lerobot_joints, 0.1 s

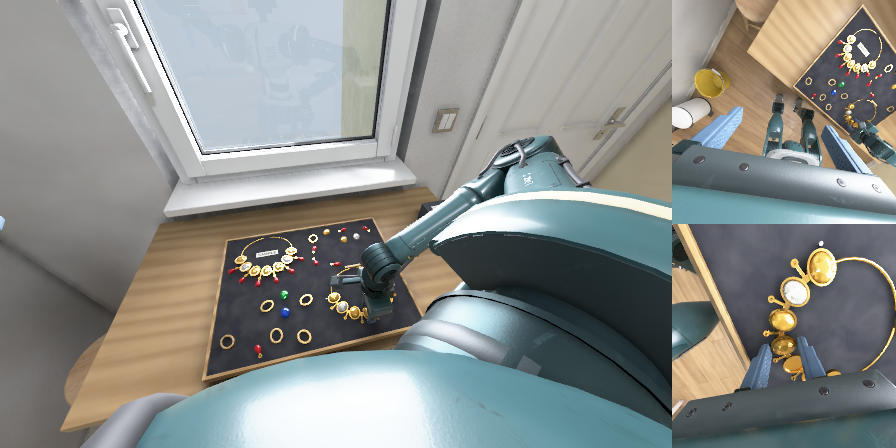R joints 74 73 -124 132 -131 60 10, 243 -286 837, 1 0 -100, 88 -47 1, 37. L joints 136 37 -104 100 -52 98 -119, 389 150 1276, 0 0 -100, 0 -100 0, 110. Torso joints 472. Base. Head -39 44. Camera 93 -52 1403, 56 -46 -69, -63 -77 0
{"right_j1.pos": 74.2, "right_j2.pos": 73.4, "right_j3.pos": -123.7, "right_j4.pos": 132.4, "right_j5.pos": -131.3, "right_j6.pos": 59.8, "right_j7.pos": 9.9, "right_grip.pos": 33, "left_j1.pos": 135.9, "left_j2.pos": 37.4, "left_j3.pos": -104.1, "left_j4.pos": 100.5, "left_j5.pos": -52.2, "left_j6.pos": 98.3, "left_j7.pos": -118.6, "left_grip.pos": 100, "t1.pos": 471.7, "forward.pos": 0.0, "left.pos": 0.0, "turn_left.pos": 0.0, "pan.pos": -39.4, "tilt.pos": 43.9}

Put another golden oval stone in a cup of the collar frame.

{"right_j1.pos": 74.6, "right_j2.pos": 73.9, "right_j3.pos": -123.5, "right_j4.pos": 133.0, "right_j5.pos": -130.9, "right_j6.pos": 60.3, "right_j7.pos": 9.6, "right_grip.pos": 38, "left_j1.pos": 135.9, "left_j2.pos": 37.4, "left_j3.pos": -104.1, "left_j4.pos": 100.5, "left_j5.pos": -52.2, "left_j6.pos": 98.3, "left_j7.pos": -118.5, "left_grip.pos": 100, "t1.pos": 471.7, "forward.pos": -0.1, "left.pos": 0.2, "turn_left.pos": 0.0, "pan.pos": -39.3, "tilt.pos": 43.9}
